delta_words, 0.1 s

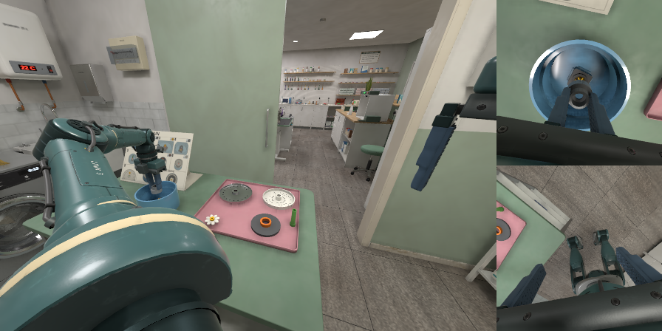R 241 96 123, 0 100 0, 59 0 -81, 110. L -389 366 597, -1 100 0, 95 1 -31, 28. Base. Head 54 24. Camera 472, 0 41 91, 100 0 0

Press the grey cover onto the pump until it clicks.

R right 0 L up 1 tipaway 0 close 9 B500500500
